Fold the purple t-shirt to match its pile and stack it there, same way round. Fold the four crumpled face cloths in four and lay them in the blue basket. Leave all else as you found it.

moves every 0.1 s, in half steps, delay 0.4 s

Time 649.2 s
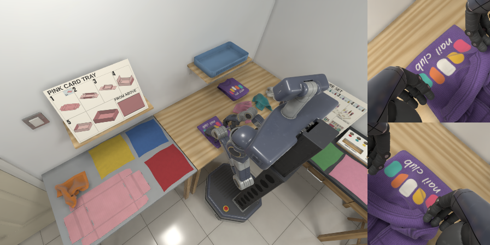C555 R589786443499599484428510569039t515520624i521574625m504574626r488574621l472576610e662762385 L559786421515599495538490408039t515480624i521427625m504426625r488425621l472423609e590764336

R499504501499498499500 L501504501499500499500
R496510504497498497500t500496500i500504500m500503500r500504500l500504500 L500510506496502499500t500504500i500496500m500497500r500497500l500497500
R494512508497498497500t500496500i500503500m500503500r500503500 L499514507496502499500t501504500i500497500m500497500r500497500l500497500
R494512508497498497500t500496500i500503500m500504500r500503500l500503500 L500514506496502499500i500497500m500497500r500496500l500497500
R494510506497496497500t500496500i500504500m500504500r500504500l500504500 L500512506496502499500t500504500i500496500m500496500r500496500l501496500
R496512504497496497500r500503500 L501514504496502499500t500503500
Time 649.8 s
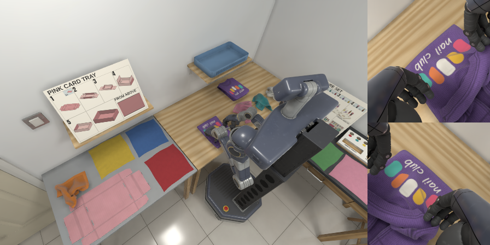C555 R588787443501599483427512568044t515517624i521577625m504576626r487577621l472579610e661762387 L559787422516599494538488408044t514483624i521424626m504423625r488423621l472421609e589765337

R499514501 L503516500
R501516496 L504516496
R504518493 L504516493
R506518492500500500500 L506516492
R510512484 L510510487
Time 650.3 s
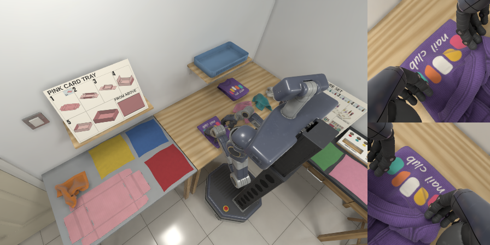C555 R587791445503598481426515565054t514513624i521581625m504581626r487582621l472584610e660764391 L559791423517598490536484408054t515488624i521419625m504419625r487419621l473416609e587766339

R514504480 L514504480
R516500479 L514500477
R517500477 L516498476
R517500477 L516500476
R516500479m500500499 L514500477
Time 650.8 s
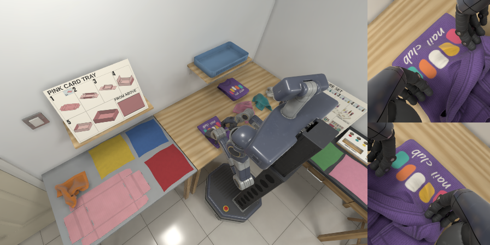C555 R589794441503598481426515565054t514513624i521582625m504581626r487582621l472584610e661761385 L561794420517598490536484408054t515488624i521419625m504419625r487418621l473416609e592763334

R514500477 L516500479
R516502479 L516500479
R516502479e525484486 L514500477
R516500479e530486490 L514502477
R517500477m500500501e525482486 L514502480
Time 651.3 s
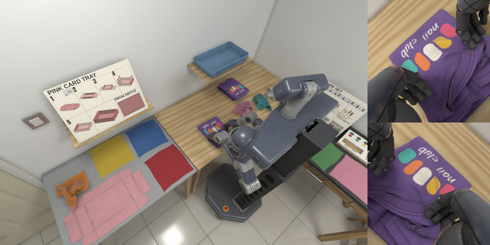C555 R593794436503598481426515565054t514512624i521582625m504581625r487582621l472584610e665756377 L565794414517598490536484408054t515488624i521419625m504419625r487418621l473416609e598759328

R516500479 L514500480
R516502479 L516500479
R516502479 L513502479e523474480
R516502479 L513502479
R516500479 L514502480
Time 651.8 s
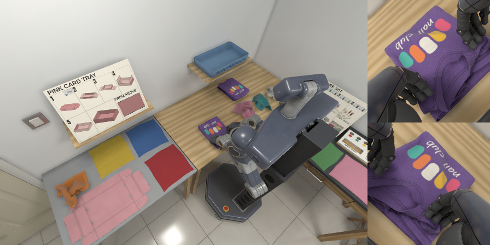C555 R598795430503598481426515565054t514512624i521582625m504582626r487582621l472584610e672751372 L569795408517598490536484408054t515488624i521419625m504419625r487418621l473416609e603753321

R514500480 L514502480
R516502479 L511500480
R516502479 L511500480
R514498480 L513498482
R508486492503500503500 L504488487504500501500
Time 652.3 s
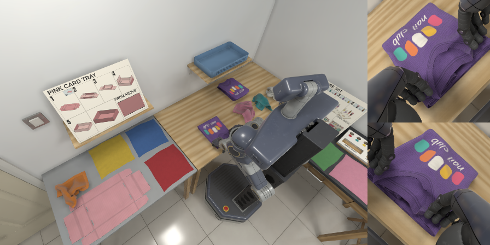C555 R601795424503598481426515565054t514512624i521582625m504582626r487582621l472584610e677744367 L572795403517598490536484408054t515488624i521419625m504419625r487418621l473416609e608745315

R501474501506500506500 L494474492508502503500
R500470506507498507500 L489468494508502503500
R501468507506498508500 L487468496508502503500
R503468506506500508500 L487468496510502504500
R501468507507500507500 L489466494510502504500
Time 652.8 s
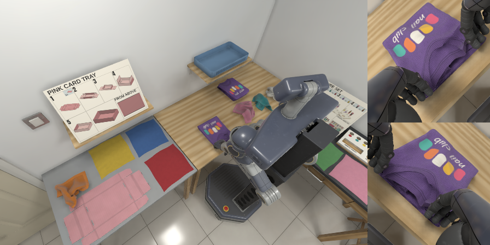C555 R604791421501599484425511566054t514512624i521582625m504582626r487582621l472584610e683737364 L573791398515599494535489407054t515488624i521419625m504419625r487418621l473416609e610738309

R500468506507498507500 L487466493510502504500
R500470506507498507500 L489470494508502503500
R501482504 L493482499
hold
R499500501
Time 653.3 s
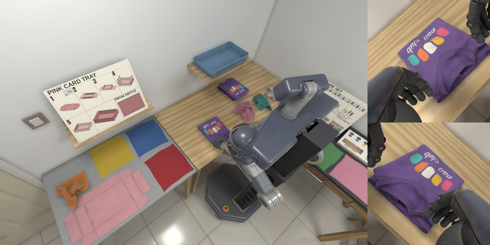C555 R604783423493599490424501565054t514512624i521582625m504582626r487582621l472584610e687733363 L570782397512599503534499406054t515488624i521419625m504419625r487418621l473416609e608733304

hold
R500500500
L500500500
R492500514t501498500i500502500m500502500r500502500l500502500 L486500508
R477504540 L462502524500498500500
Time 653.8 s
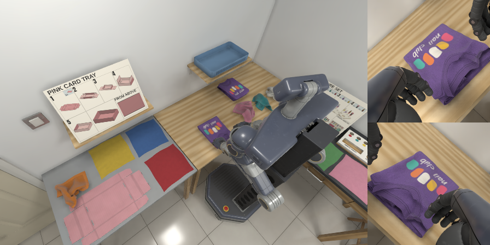C555 R604781424493599491424500565054t514512624i521582625m504582626r487582621l472584610e688732363 L569781397512599504534500406054t515488624i521419625m504419625r487418621l473416609e608732303

R466506557501502499500t500496500i500504500m500504500r500504500l500503500 L445502535500496500500
R462506564t500497500 L441502540499496501500
R463508562501502499500t500496500i500504500m500504500r500504500l501503499 L442502538500496503500
R465508561501502499500t500497500e442564558 L442500538500494503500
R465506561503502500500t500495500i500504500m500504500r500504500l500504499e446556565 L443500537i500501500l500501500
R465504561504502499500l500502500e455552574 L442502535499496501500
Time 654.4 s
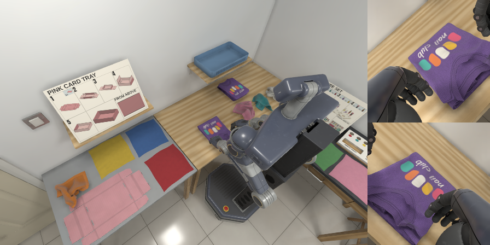C555 R599782432493599492425500566060t515510624i521584625m504584626r487585621l472588610e677748371 L561781402511599504536500407054t515488624i521419625m504419625r487418621l473416609e601748314

R465506561503502497500t500496500i499504500m500504500r500504500l500503499e465544581 L442502535499494501500
R466506559501504499500t500497500l500502499e470536586 L442500538501494501500t500499500
R466506559t500496500i500504500m500504500r500504500l500504498 L443500537501496501500m500501500
R466506559503502500500 L445502535499496501500
R463504559504502499500t500496500i500504500m500504500r500504500l499506498 L443500537500496503500
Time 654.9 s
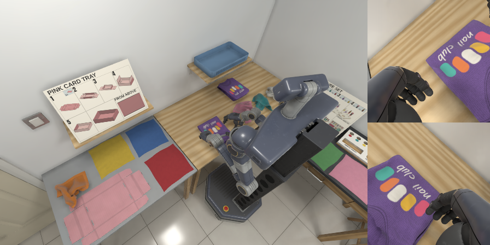C555 R589784449495600494426500567070t515504624i522589625m504589626r487590621l472592608e664764391 L544782413510599503540499408054t515488624i521419626m504419625r487418621l473417609e589763332

R465504558 L442500535500494503500
R472504540501508499500t500497500m500503500r500503500l499506498 L449502525500500503500
R486502508500522500500i500501500 L460502506504512504500
R493502484501532501500t500498500i500502500m500502500r500502500l500502499 L467502493507520504500
R496502476501534499500 L470502490507522504500
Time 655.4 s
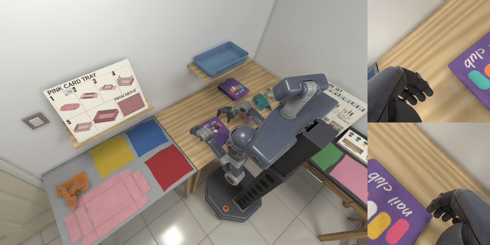C555 R579786466496600496427500569081t515499624i521595625m504595626r487595622l473593608e659770416 L528782423509600504543500410053t515487624i521419626m504419625r487418621l473417609e577769349

R496502479500534497500l500501499 L469502492507524504500
R494502483500532500500r500501500 L467504493506524503500
R494504483500532500500t500499500i500501500m500501500r500501500l500502499 L470504493504522504500
R494502480499534499500r500501500l501499501 L472504492504522504500
R496502479499534499500t500498500i500501500m500502499r500502500l501499501 L469502492507522504500
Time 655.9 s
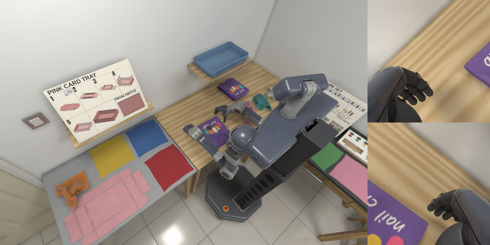C555 R575787466497600497448501586087t515496624i521598625m504598626r487598622l472598606e657770422 L517783424506600507528505404053t515487624i521419626m504419625r487418621l473417609e572770355

R496502482501532499500i500501500l500501500 L469502492507522504500
R496502482501532499500i500501500m500502500 L469504492504522504500
R496502482499534499500i500501500 L469504492504522504500
R494502480499534499500t500499500i500501500m500501500r500501500l500502499 L470502493506522503500
R494502480500534500500i500501500m500501500 L470502493506522503500
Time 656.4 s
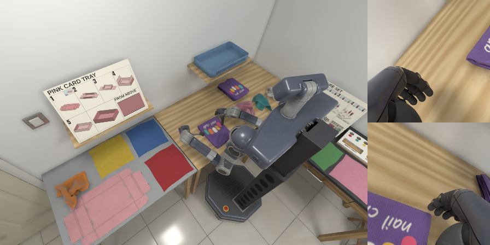C555 R574788462497600498474501597090t515494624i521599625m504599625r487600622l473598606e653769430 L508784423505599511509511401053t515487624i521419626m504419625r487418621l473417609e566769361

R496502482500532500500t500498500i500501500r500502500l500502499 L469502492504522504500
R496502482499532499500i500501500m500501500e460492508 L469504492504522504500
R493498484500530500500i500501500m500502500r500502500l500502499e462498476 L477502494506518503500
R494500486500524500500i500501500e470506445
R499502487499520499500m500501500e477506435 L500498497
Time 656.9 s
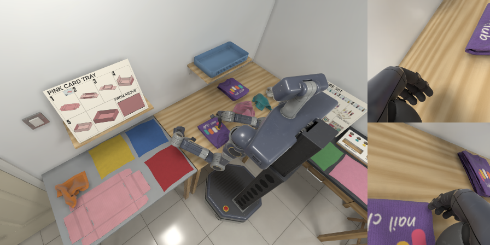C555 R572789457497600499506501600093t515493624i521601625m504601625r487601622l472600605e643766437 L500786421504599515487515402053t515487624i521419626m504419625r487418621l473417609e556767367

R503502489500520500500t501499500i500501500m500501500r500501500e479502436
R500502489500522500500e477498435
R499504487500522500500e473494436
R497502486500524500500t500499500m500501500r500501500l500501500e469490438
R497502483501530499500e463484438
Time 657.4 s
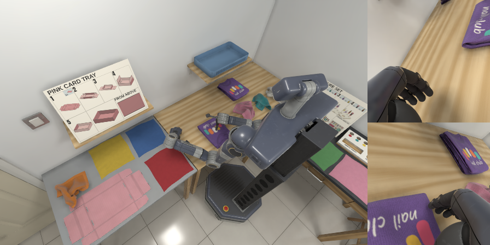C555 R570789453498600499530501595096t515491624i521603625m504603625r487603622l472602603e635767425 L495786420504598517477518404053t515487624i521419626m504419625r487418621l473417609e552766368

R497504480500534497500i500501500m500501500r501501500e460478438
R497504480499534499500t500499500e459474442
R497502483499532499500t500499500i500502500m500502500r500501500l499503499e459470448
R497502483500532500500t500499500r500501500e460468455
R496502482500534500500t500499499i500502499r500502500e460466460
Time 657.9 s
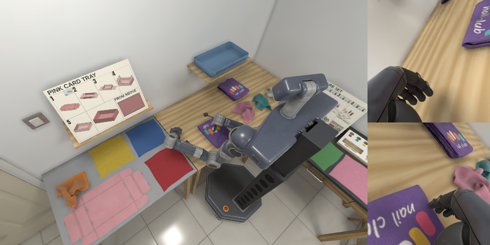C555 R569790449499600500556500583096t515490624i521603625m504604625r487605622l473601604e626763408 L495786420504598517477518404053t515487624i521419626m504419625r487418621l473417609e552766368

R496502482501534499500e459464465
R497504486501528499500e466468472
R500510492500514500500e482480482
R503514497e493490490
R503516500e499496493
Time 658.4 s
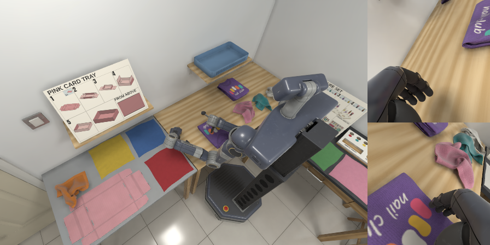C555 R567791444500600500579500562096t515488623i521605624m504606625r488607622l472604602e616755395 L495786420504598517477518404053t515487624i521419626m504419625r487418621l473417609e552766368

R503516500e497496494
R503516500e497496494
R500516500e497494494
R503516500e497494494
R503512500e497496494
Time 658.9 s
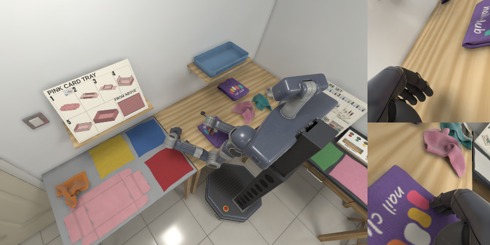C555 R567795443500600500582500557096t515488622i521606624m504606625r488607622l472604602e614752392 L495786420504598517477518404053t515487624i521419626m504419625r487418621l473417609e552766368

R503506500
hold
hold
hold
Rm501501500
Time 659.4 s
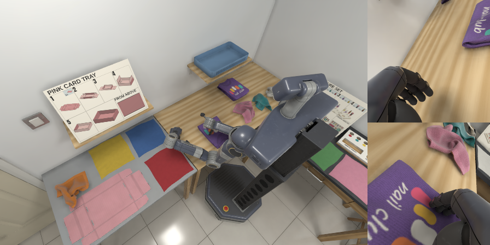C555 R567799443500600500582500557096t515488622i521606624m504606625r488607622l472604602e613751390 L495786420504598517477518404053t515487624i521419626m504419625r487418621l473417609e552766368

R504500499
L504498499
hold
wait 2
R503502500
R503504500501500499500m499500500
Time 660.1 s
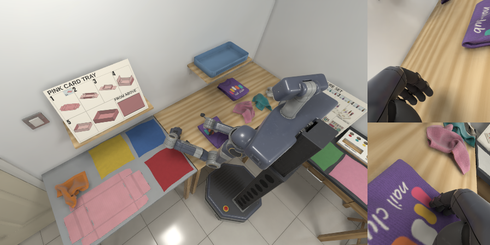C555 R567799443500600500582500557096t515488622i521606624m505607625r488607622l472604602e613751390 L495786420504598517477518404053t515487624i521419626m504419625r487418621l473417609e552766368

R503504500
R503504500501498499500t500500501
R501502501500488500500
R501502504500478500500
R501500507500472500500
R500500508499472501500t499500500
R500500508499472501500m501500500
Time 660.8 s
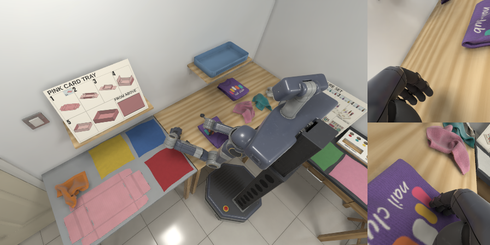C555 R567799443502600501580498560096t516488623i521606624m503606625r488607622l472604602e614751390 L495786420504598517477518404053t515487624i521419626m504419625r487418621l473417609e552766368

R501500507500472500500
R500502506500470500500
R500502506500470500500i501498500
R500500508499472501500i501497501
R501500507499472501500i500496501
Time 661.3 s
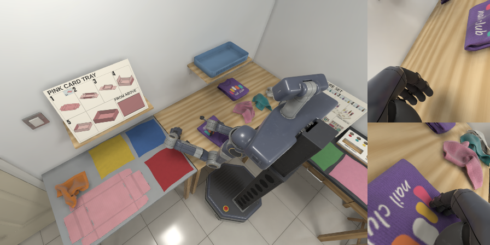C555 R567799445502600501565498576096t515488623i521606624m503606625r488607622l472604602e621756391 L496786420504598517477518404053t515487624i521419626m504419625r487418621l473417609e552766368

R501500507501472501500i500495502
R500500506501474501500i500495502e524512504
R500500503499484501500i500495501m501501500
Rt499501500i500495501
R501502501500498500500
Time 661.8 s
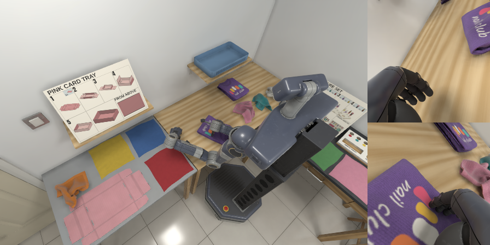C555 R567799447501600502540498592096t515487623i521603625m504606625r488607622l472604602e628760393 L495786420504598517477518404053t515487624i521419626m504419625r487418621l473417609e552766368

hold
Rt499500500i500496501m500501500
R501500499
hold
Ri501496501
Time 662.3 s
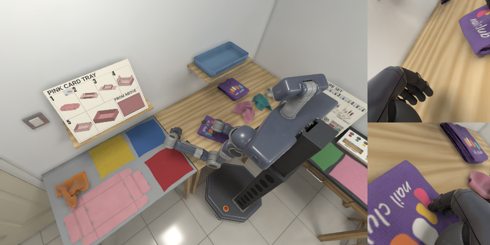C555 R566799448501600502533497594096t515487623i520598626m505606625r488607622l472604602e630761394 L495786420504598517477518404053t515487624i521419626m504419625r487418621l473417609e552766368

Rm499501500
hold
Rt500501500
Rm500501500
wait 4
Ri500497501
Rt500501500
Rt501501500
Ri500498500
Rt501502500i500499500
hold
Rt500503500i500499500m500500499
hold
Rt500502501i500499500
Rt500502501
hold
Rm500499501
Rt500501500i500498501
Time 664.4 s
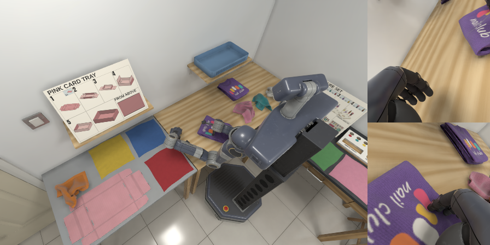C555 R566799448501600502533498595095t516492623i521598626m504607625r488607622l472604602e630761394 L495786420504598517477518404053t515487624i521419626m504419625r487418621l473417609e552766368

Rt500500499
Rt500500499i500497501
Rt500500501i500498500
Rt500501501i500499500
R503502503499490501500
R503502508499480501500t500501500
R501500513500476500500
R500502514500474500500i500500499
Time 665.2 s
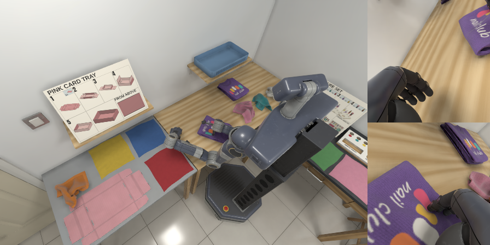C555 R566799448501600502533497595095t515492624i521598626m504606625r488607622l472604602e630761394 L496786420504598517477518404053t515487624i521419626m504419625r487418621l473417609e552766368

R500502517499474501500
R500500517499474501500i500501500e527514533
R501500516500474500500i500498501e525514534
R501502518500474500500i501497502m501501500
R501502518499474501500i501498500
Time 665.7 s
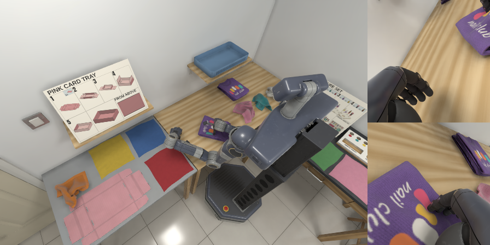C555 R566799451501600502512498599095t516492623i520597626m504605625r488607622l472604602e636764397 L496786420504598517477518404053t515487624i521419626m504419625r487418621l473417609e552766368

R501500521499474501500
R503502523500474500500i501501499m500501500
R501502524500474500500i501506498
R500502523500474500500i501510497
R501502524500476500500i501512497m500501500
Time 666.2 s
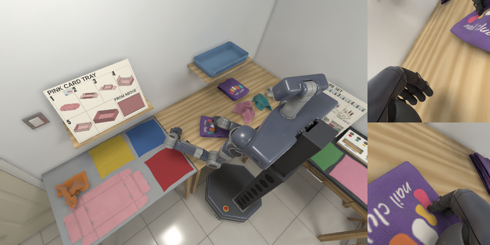C555 R566799456500600502487498599093t516492623i520594628m504606625r488607622l472604602e642767404 L496786420504598517477518404053t515487624i521419626m504419625r487418621l473417609e552766368

R501502524500476500500i501513496m500501500
R503502525500474500500t499500500i501512496
R501500527499474501500i500508497
R500500525499474501500i500506497
R500500525500476500500
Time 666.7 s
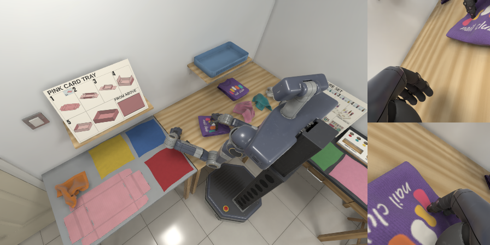C555 R565799461500600503466498594096t516492623i521600626m504607625r488607622l472604602e647769409 L496786420504598517477518404053t515487624i521419626m504419625r487418621l473417609e552766368

R500500525500476500500i500501500
R500500525500474500500i500499500m499500500
R500500525500474500500
R500502525500476500500
R500502525500476500500
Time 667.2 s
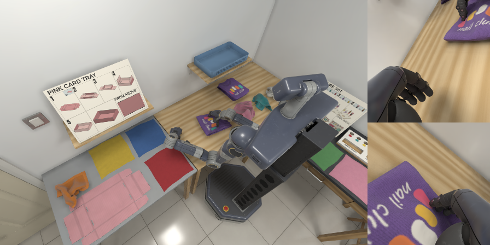C555 R565799469499600502443498582096t515491623i521607624m504607625r488607622l472604602e647769410 L496786420504598517477518404053t515487624i521419626m504419625r487418621l473417609e552766368

R501500527500474500500
R501500527500474500500
R500502525500474500500
R500500525500474500500m501501500
R500500525500474500500e459490507
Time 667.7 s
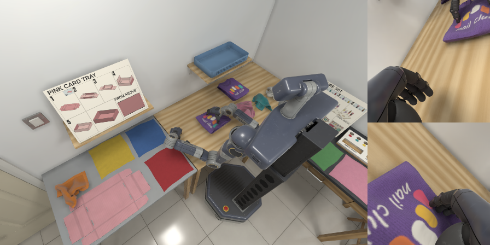C555 R564800475499600502426498568096t515491623i521606624m503606625r488607622l472604602e643768411 L496786420504598517477518404053t515487624i521419626m504419625r487418621l473417609e552766368

R500500528500476500500m501501499
R499500527500476500500
R500502525500474500500 L503500500
R500500525500474500500m499501500
R500500525500474500500
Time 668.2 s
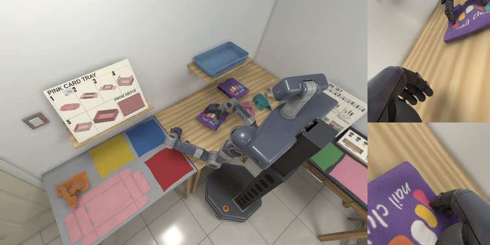C555 R564800483499600501411498546096t515492623i521606624m505606625r488607622l472604602e633766413 L496786420504598517477518404053t515487624i521419626m504419625r487418621l473417609e552766368

R500500525500474500500
R500500525500474500500
R501500524500476500500i499499500
R500500523501476501500i499498501
R501500524501474501500i499496501m500501501
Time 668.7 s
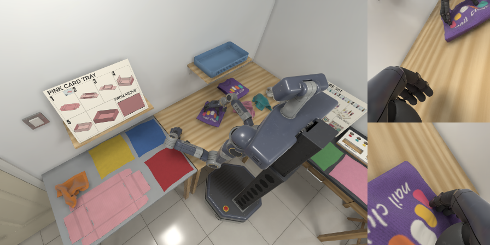C555 R563800490499600500403499525096t516492623i521606624m504607625r488607622l472604602e624763421 L496786420504598517477518404053t515487624i521419626m504419625r487418621l473417609e552766368

R501500524500474500500i500495502
R500500523500476500500i500495502m500500501
R500500520500476500500i500495501
R500500520500476500500
R501500521501476499500
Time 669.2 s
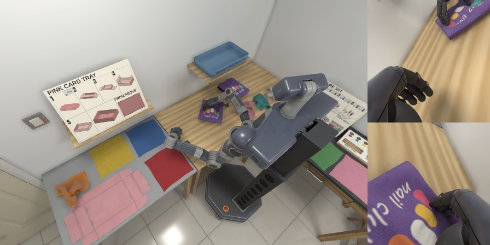C555 R563800497498600500400498499096t516492623i520603625m504607625r488607622l472604602e617758431 L496786420504598517477518404053t515487624i521419626m504419625r487418621l473417609e552766368

R501500518501474499500
R501500518500474500500i500497501m499500499
R500500517500476500500i500496501
R500500517500476500500
R501500516500476500500i500496501
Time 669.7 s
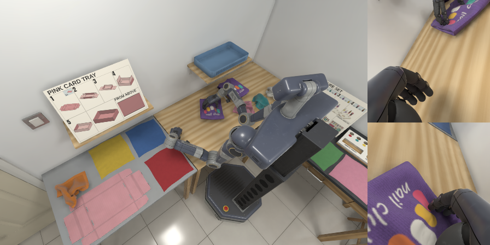C555 R562799502498600500403498478096t516492623i521600625m504606626r488607622l472604602e614753442 L496786420504598517477518404053t515487624i521419626m504419625r487418621l473417609e552766368

R501500513500474500500i500496501
R500500511500474500500i501496501m500501500
R500500511500476500500i501496501
R501500507500486500500i501496501
Ri500496501
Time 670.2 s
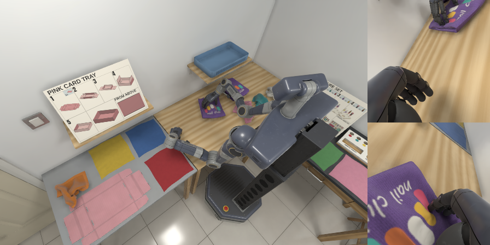C555 R562800507498600499411498455095t516492623i520598626m504606625r488607622l472604602e613746454 L496786420504598517477518404053t515487624i521419626m504419625r487418621l473417609e552766368

hold
R501500499501500499500
hold
hold
hold
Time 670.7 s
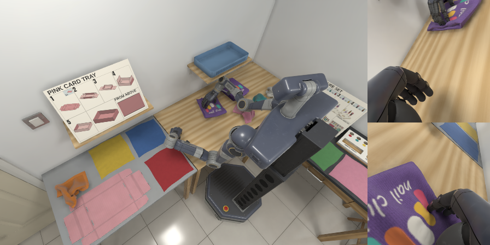C555 R562799509498600499418498443095t516492623i521597626m504606625r488607622l472604602e613742459 L496786420504598517477518404053t515487624i521419626m504419625r487418621l473417609e552766368

Ri500498501
Rm501501501
Ri500498500
Ri500499500
Ri500502499
Ri500505499
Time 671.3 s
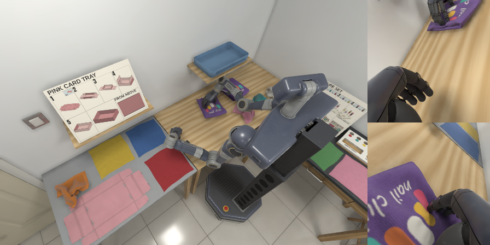C555 R562799509499600499418498443095t516492623i521597627m504607625r488607622l472604602e612741459 L496786420504598517477518404053t515487624i521419626m504419625r487418621l473417609e552766368

Ri500507498
Ri500508497m500501499
Ri500508497
Ri500508497m499500499
Ri500509497
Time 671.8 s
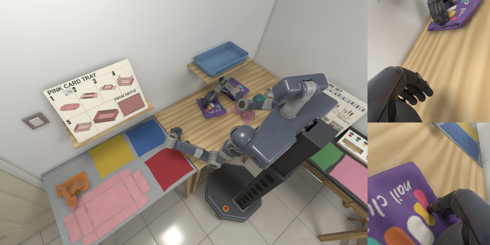C555 R562799509499600499418498443096t516492623i521598627m504607626r488607622l472604602e613741459 L496786420504598517477518404053t515487624i521419626m504419625r487418621l473417609e552766368

Ri500509497m500499500
Ri500508497m500499500
hold
Ri500499500
Rt501500500i500497502
Rm500499501
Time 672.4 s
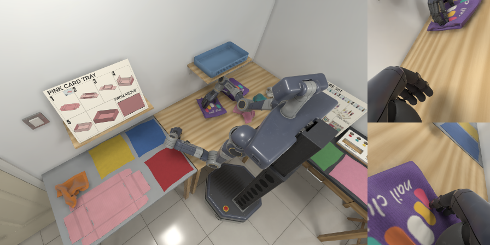C555 R562800509499600499418498443096t515492623i521609623m504607625r488607622l472604602e613742459 L496786420504598517477518404053t515487624i521419626m504419625r487418621l473417609e552766368

hold
Ri501499501
Rt499500500
Ri500499501
hold
